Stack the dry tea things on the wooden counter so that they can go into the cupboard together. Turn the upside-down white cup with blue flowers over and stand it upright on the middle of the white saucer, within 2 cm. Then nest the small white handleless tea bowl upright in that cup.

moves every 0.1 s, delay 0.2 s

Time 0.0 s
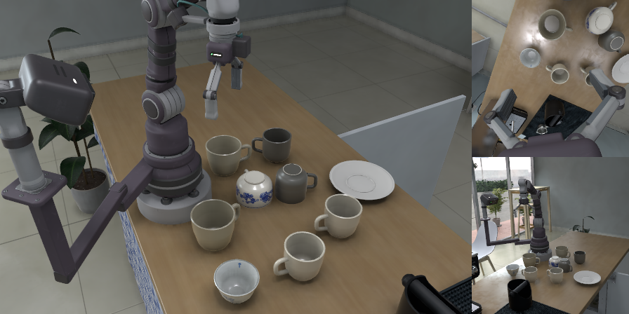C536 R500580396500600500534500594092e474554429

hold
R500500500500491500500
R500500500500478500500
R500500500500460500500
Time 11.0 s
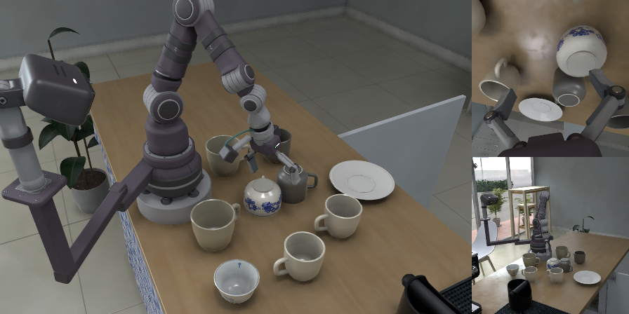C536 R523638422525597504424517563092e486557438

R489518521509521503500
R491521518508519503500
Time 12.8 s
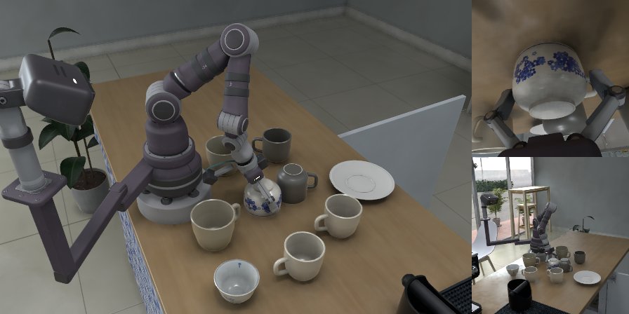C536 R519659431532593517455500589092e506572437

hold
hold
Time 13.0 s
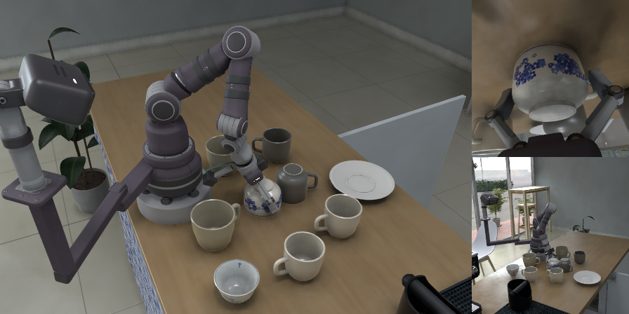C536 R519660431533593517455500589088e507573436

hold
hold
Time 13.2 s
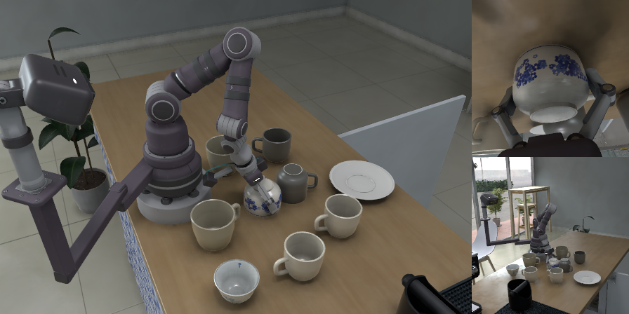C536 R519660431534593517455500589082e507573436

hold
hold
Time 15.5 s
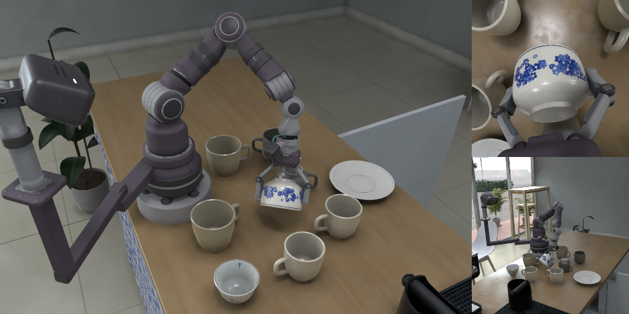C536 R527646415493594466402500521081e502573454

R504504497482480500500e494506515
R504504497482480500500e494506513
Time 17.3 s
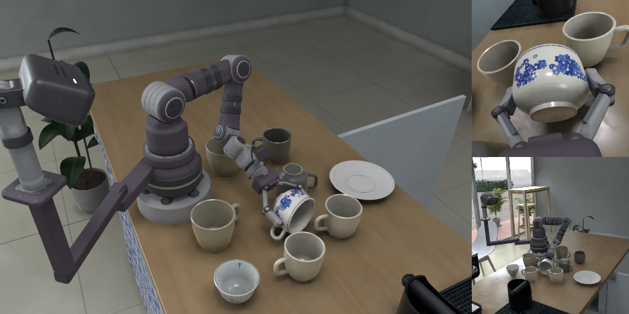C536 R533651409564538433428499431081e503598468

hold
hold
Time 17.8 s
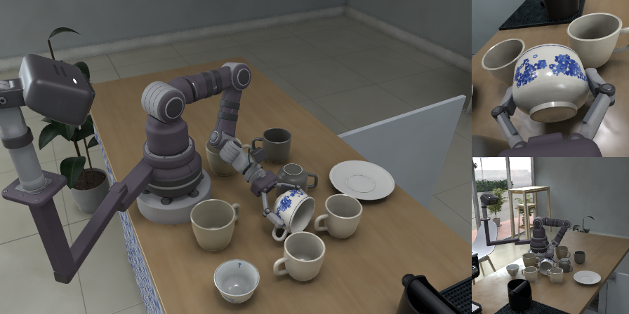C536 R534651409569535436432499426081e503603468

R499513500e504512495
R499512500e506508493
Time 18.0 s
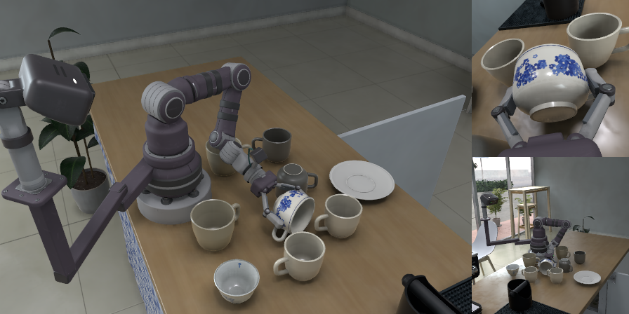C536 R534652409569534436432499427081e503603468

R499508500504500505500
R499505500509500510500
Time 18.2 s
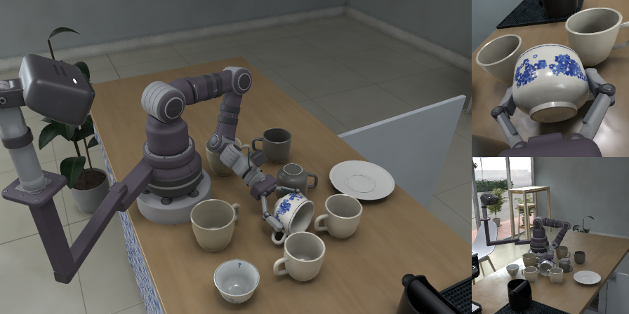C536 R533654409569534436432499427082e503605467

R499503500514501514500
R499503500516501517500
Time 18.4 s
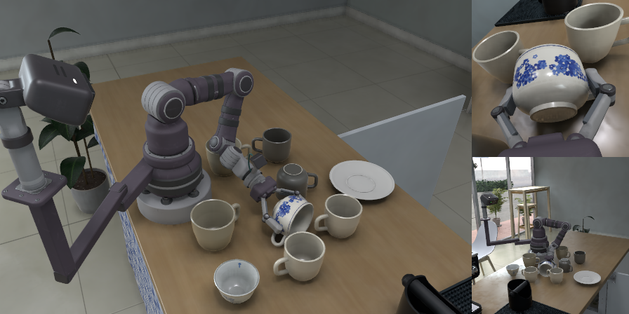C536 R533655409568536436432498427082e504606466

R499503500518501518500
R499503500518500519500
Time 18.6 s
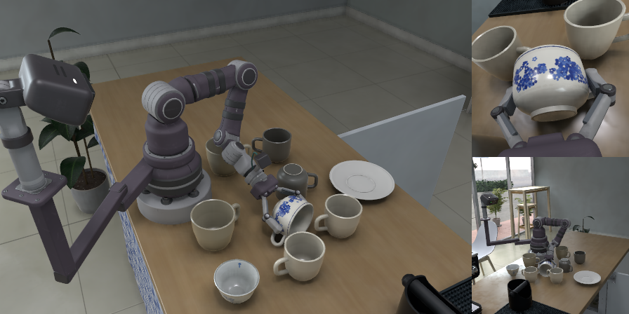C536 R533655409565543438432498427082e506600464

R500502500519500518500
R501501501519500518500
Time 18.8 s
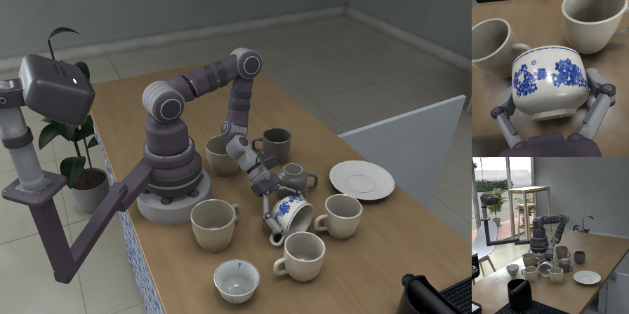C536 R533656409558558443431498428082e509591459

R501501502519500518500
R502500502519499518500
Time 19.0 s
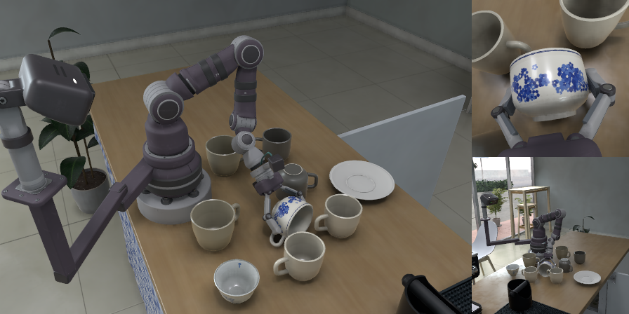C536 R533656409553566447431497428082e509582451

R501500502519499519500
R501500502518498519500
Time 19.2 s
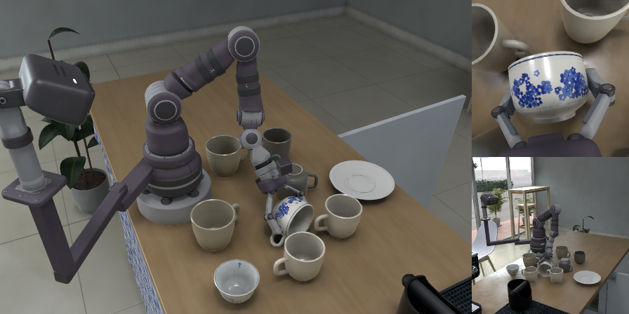C536 R533656409544578455430498428081e507575444

R500500502518499519500
R500500501518499518500
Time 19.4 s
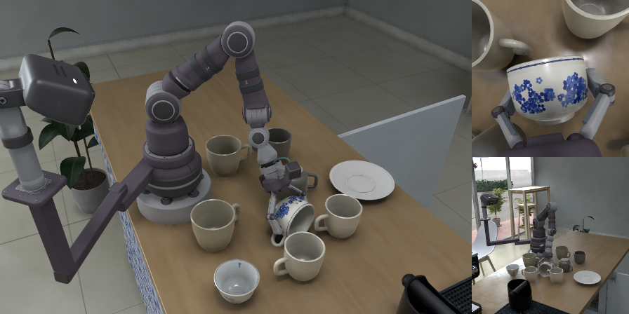C536 R533656409536586464431498428081e505571439

R500500501518500518500
R499500500518500518500
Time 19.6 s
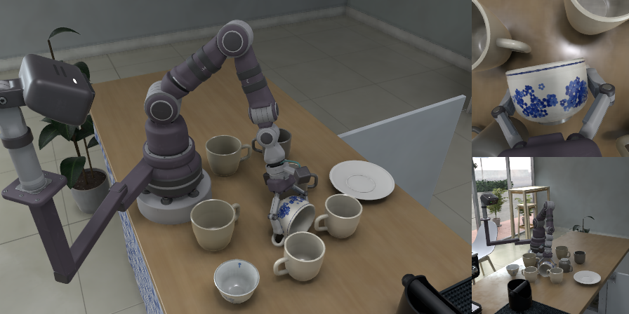C536 R533656410526592473432498427081e504569435

R499501501518500519500
R499501500518500519500
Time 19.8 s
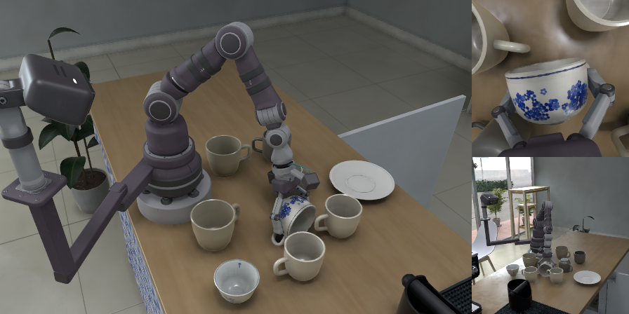C536 R533656410520596479432498427081e504569432

R499502500518500519500
R499502500518501519500
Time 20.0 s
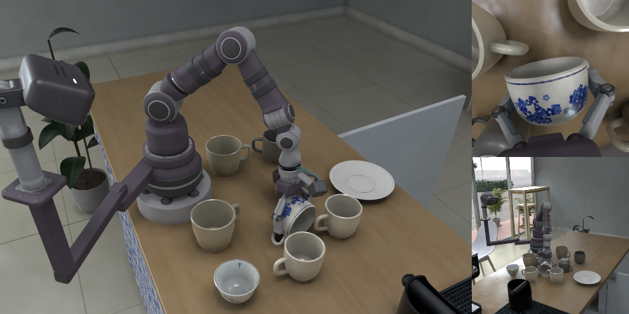C536 R533656410507599491432498427081e504570429

R499502500518501519500
R499503501518501519500
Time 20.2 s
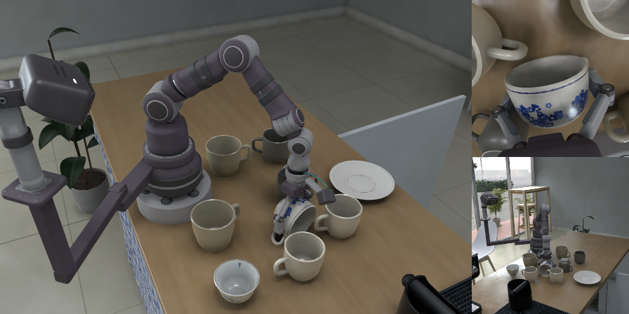C536 R533656410499600499432499427081e506573426

R499503501517501518500
R499502500516501517500
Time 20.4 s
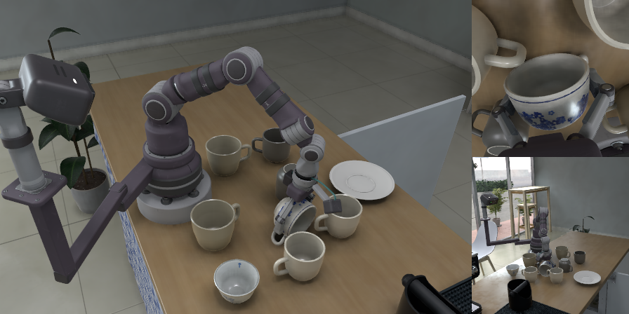C536 R533656410486598511432498427081e507577422

R499502500514501514500
R499502500511501511500
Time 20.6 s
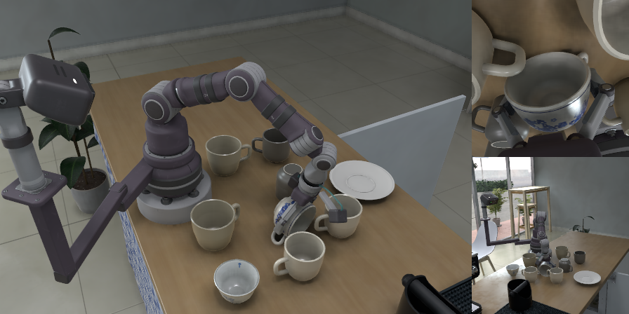C536 R533656410476595519432498426081e508582418

R499502501507501508500
R500500501504501504490
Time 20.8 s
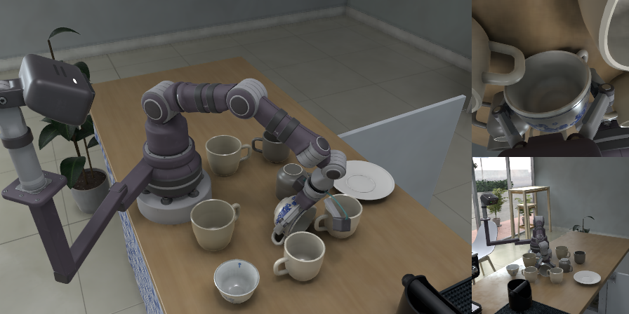C536 R533656410469591527432499426080e509588414

R500490501501501502504
R501478503499500499500
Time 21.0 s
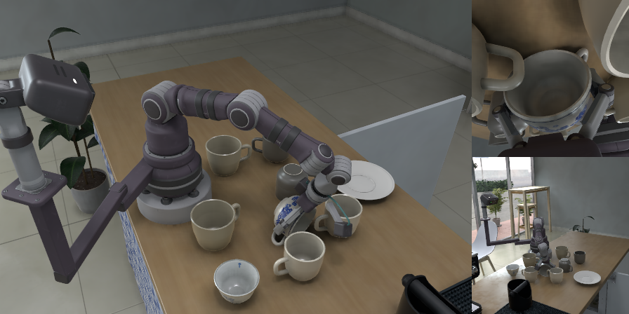C536 R533656410466589530432499426080e509593412

R502466507495499495500
R503459513491498490500
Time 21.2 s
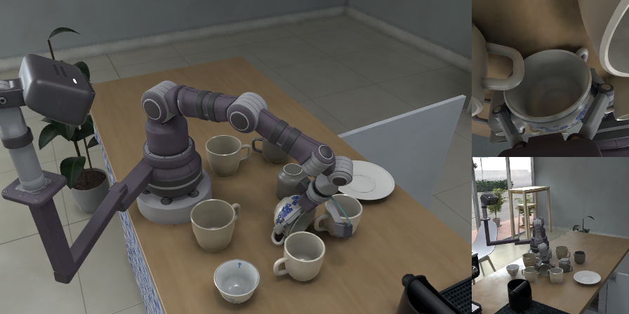C536 R532655410465589531432499427080e509594411

R504459517488498486500
R506462520486497483500
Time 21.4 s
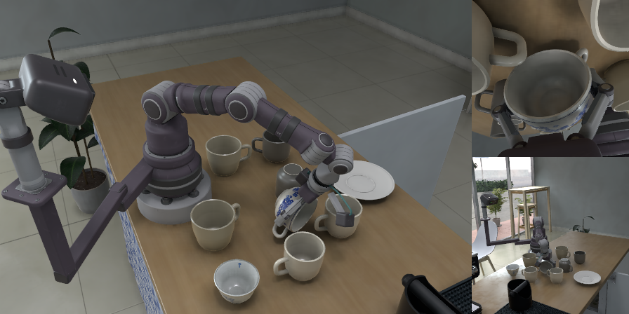C536 R533649411467590528433499426080e508589412

R508468521485497482500
R510472521484496481500
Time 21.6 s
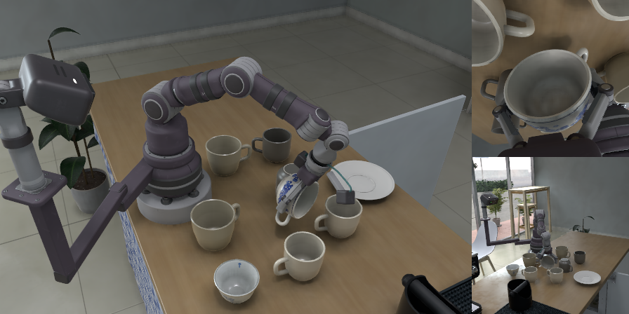C536 R533644413472593523433498425080e507580417

R513477521484496480500
R516481521484496480500
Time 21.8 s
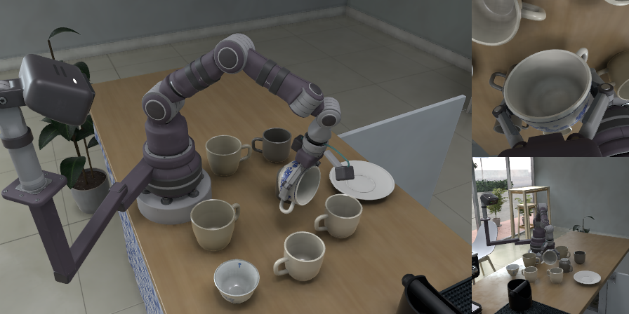C536 R535638417484598512435499424080e504572423

R519485521484496480500
R522489521484496480500
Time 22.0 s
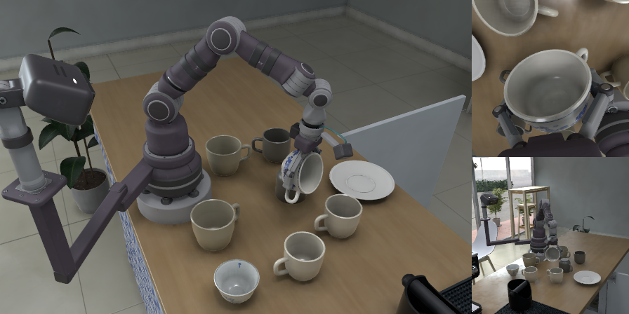C536 R537634420494600503436499423080e500566429

R524492521485496480500
R527496521485496480500
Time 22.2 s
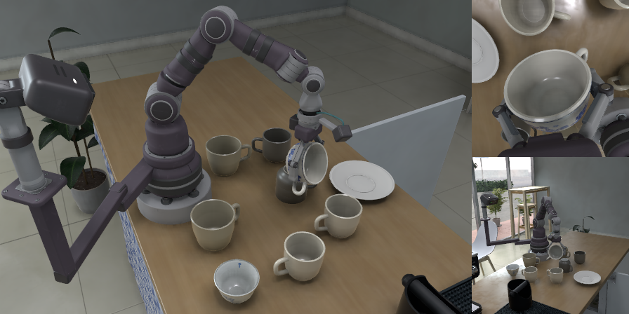C536 R540632424505600495438499422080e497563435

R530500521485496480500
R533504522485496479500
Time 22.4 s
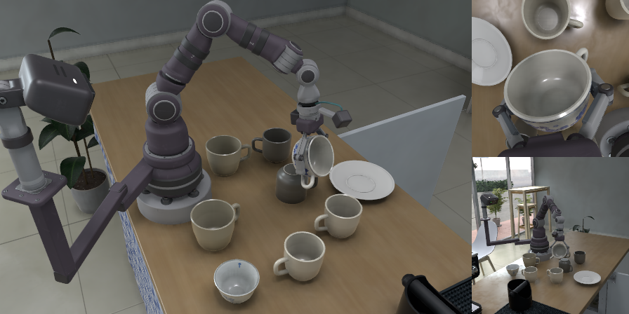C536 R544631427516598486440499420080e495562439

R537509523485496479500
R541514525486496478500
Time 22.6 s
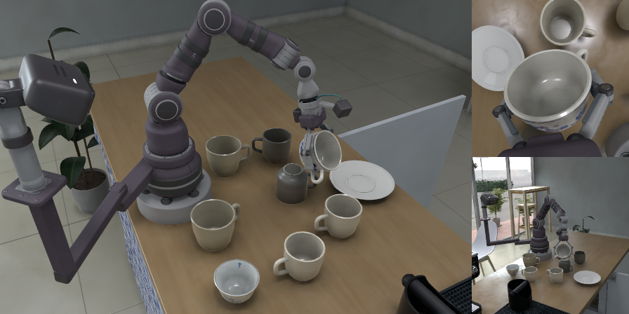C536 R549631430527594479441499419080e495562442

R547523526486496479500
R550530527487496479500
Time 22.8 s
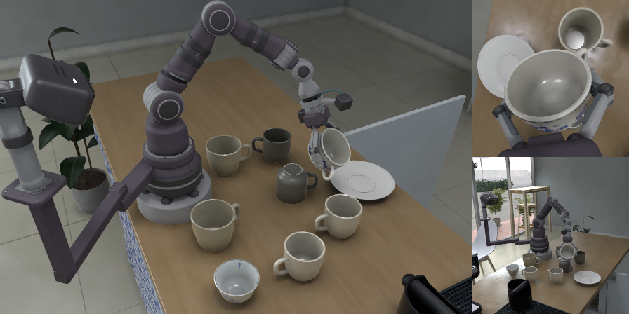C536 R554632434538588472443499418080e496564446

R550535526488496480500
R547536523489496481500
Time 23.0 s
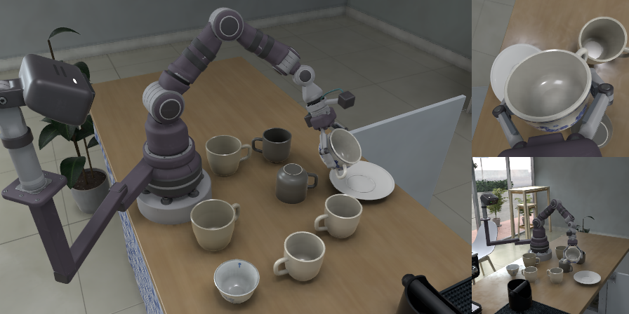C536 R560634437546583468444499417080e499568451

R538533518489496481500
R528528513488496480500
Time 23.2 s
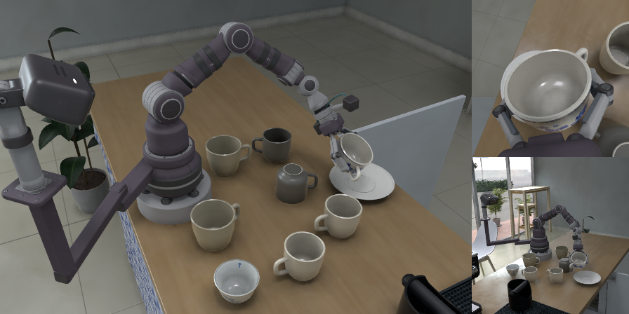C536 R568640441555575463445499416080e504577456

R517520508489496481500
R509513504490496483500
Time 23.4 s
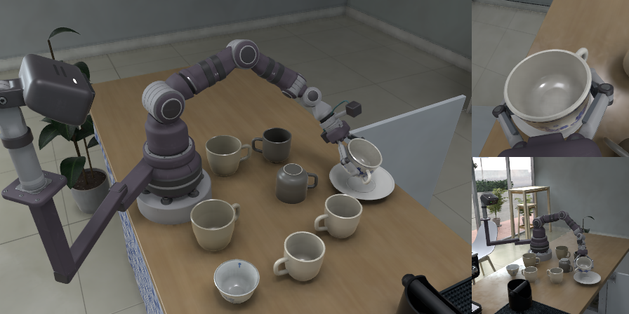C536 R575645444563566460447499415080e507587459

R503507502493498488500
hold
